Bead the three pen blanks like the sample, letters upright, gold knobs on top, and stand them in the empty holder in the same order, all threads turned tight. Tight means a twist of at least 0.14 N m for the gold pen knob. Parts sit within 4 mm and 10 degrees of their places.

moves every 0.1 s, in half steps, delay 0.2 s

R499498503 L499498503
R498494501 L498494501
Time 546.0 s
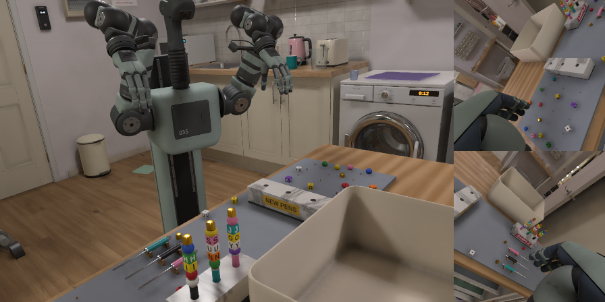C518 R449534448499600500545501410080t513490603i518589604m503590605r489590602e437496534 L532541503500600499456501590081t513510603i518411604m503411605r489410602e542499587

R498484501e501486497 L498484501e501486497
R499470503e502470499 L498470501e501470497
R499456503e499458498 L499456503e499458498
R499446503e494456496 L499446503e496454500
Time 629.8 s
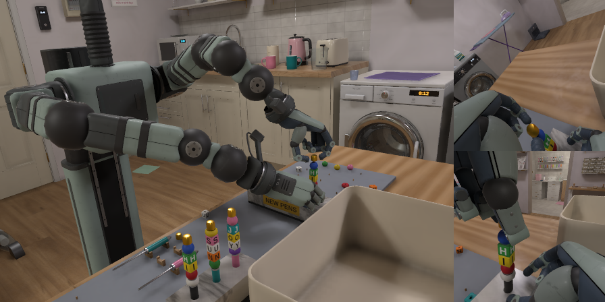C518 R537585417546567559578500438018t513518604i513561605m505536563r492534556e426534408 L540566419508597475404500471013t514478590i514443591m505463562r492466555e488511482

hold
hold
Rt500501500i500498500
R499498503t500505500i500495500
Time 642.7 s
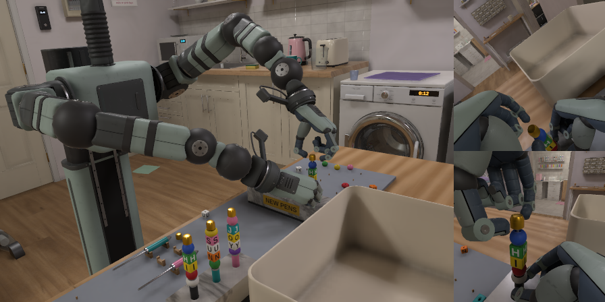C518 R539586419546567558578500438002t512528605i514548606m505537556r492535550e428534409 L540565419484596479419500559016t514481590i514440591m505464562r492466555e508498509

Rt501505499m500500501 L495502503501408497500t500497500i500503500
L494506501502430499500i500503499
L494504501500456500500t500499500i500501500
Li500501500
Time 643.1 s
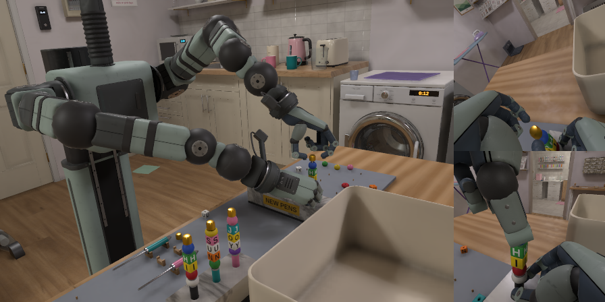C518 R539586419546567558578500438002t512528605i514548606m505537556r492535550e428534409 L540565419502597474400500491016t514480590i514441591m505464562r492466555e494501490

Lt501497499i501504499m500500499r500500499
L498500505500500500500t501500500i500500501m500500501r499500500
Lt500497499i500503499m500500499r500500499
Lt500499501i500501501m500500501r500500501
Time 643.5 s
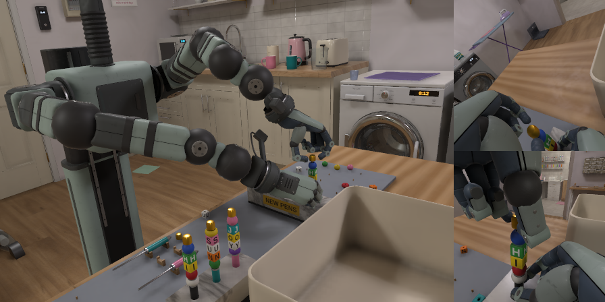C518 R539586419546567558578500438002t512528605i514548606m505537557r492535550e428534409 L540566419507597475404500472013t514479590i514443591m505464562r492466555e487506483

L499500503t500496500i500505500
L499500503
Lt500496500i500505500
Li500505500
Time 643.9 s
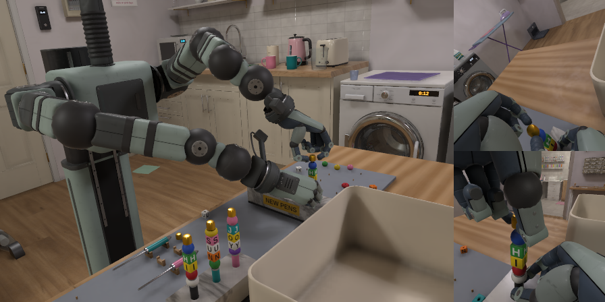C518 R539586419546567558578500438002t512528605i514548606m505537557r492535550e428534409 L540566419507597475404500472009t514476590i515446591m505464562r492466556e487507483

Li500505500
Lt500502500i500501500
Lt501499498i501503498m500500499r500500499
Lt501494497i501506496m500500497r500500497
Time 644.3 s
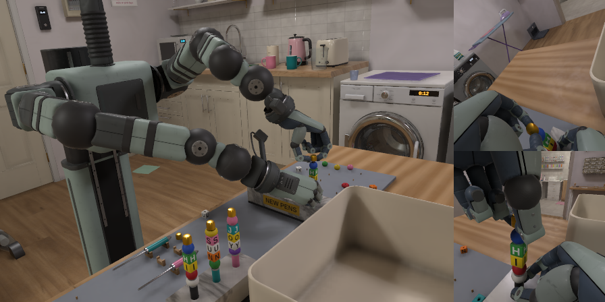C518 R539586419546567558578500438002t512528605i514548606m505537557r492535550e428534409 L540566419507597475404500472003t514473591i515451592m505464562r492466556e487507482

Lt501491496i502508495
Lm500500497
Lt501491496i502508496m500500497r500500498
L499496503500512500500t500494498i500506498r500500498
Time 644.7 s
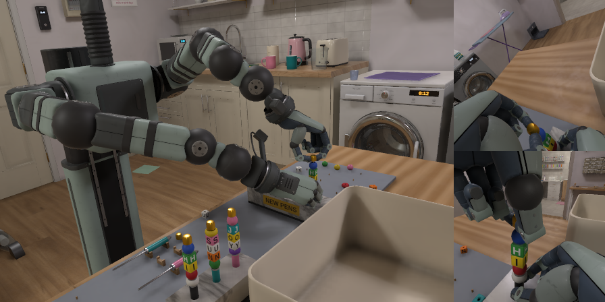C518 R539586419546567558578500438002t512528605i514548606m505537557r492535550e428534409 L540566419507597475404500472002t515473590i516453591m505464560r492466554e487507482

L502496504500536500500m500500497r500500498
L502496504500562500500t501494498r500500498
L500496504498582501500m500500497r500500498
L498496501498594501500i501505498r500500498
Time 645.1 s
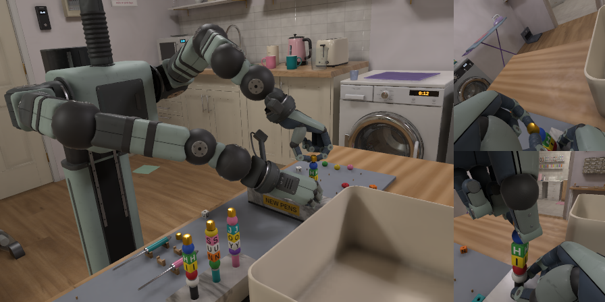C518 R539586419546567559578500438002t513528605i514549606m505537557r492535550e428534409 L540566419504597475401500483002t514473590i515452591m505464557r492466551e491503487

L499498498498596501500i501506497m500500498r500500498
L499498498498598501500t500493496i501507496m500499498r500499498
L498498496498598501500t500496498i501504498
L496498497498598501500t500497498
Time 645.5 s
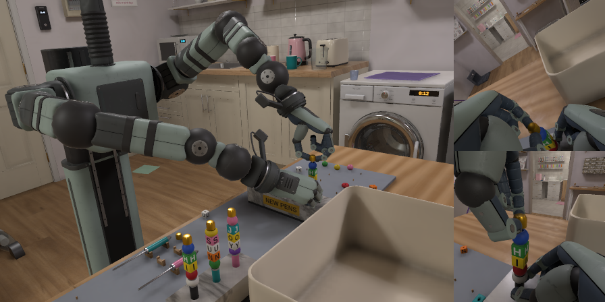C518 R539586419546567558578500438002t512528605i514549606m505537557r492535550e428534409 L540566419488597477411500546002t515472590i515453592m505464554r492466549e505497505

Rt501505498 L496498497498598501500i501503498r500499499
Rt501507498i500495498m500500499 L496498497498590501500
Rt501506498 L496498500498574501500m500500501
Rt501505499i500496499 L494498501500550500500t500498499i500502499
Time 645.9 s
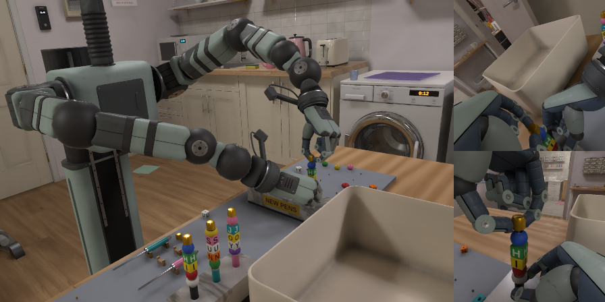C518 R539586419546567558578500438002t512528605i514548606m505537557r492535550e428534409 L540566419476597491464500593003t514473590i516453592m505463553r492465548e511504509

Rt501506498 L495498503500524500500t500500501i500501500m500500499
Ri501497499 Lt500501500i500499500m500500499r500501501
L496498502t500501500
Rm500500501 L496500502t500501500i500499500
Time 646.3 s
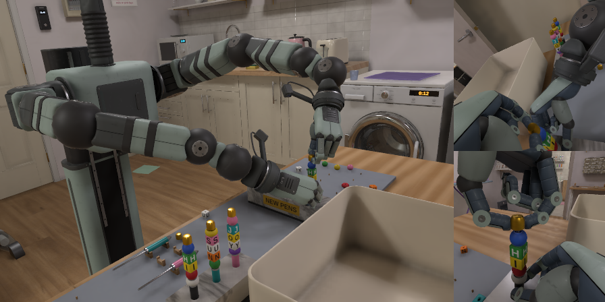C518 R539586419546567558578500438002t512527605i513548606m505537556r492535550e428534409 L540566419474597500502500600003t514473590i516452592m505463553r492464547e510512502

Rt501505499 Lt500502500i500499500
Lt499506501i499495500m500500501
Lt499508500i498489500m500501505r500501503
Lm500502506r500501505
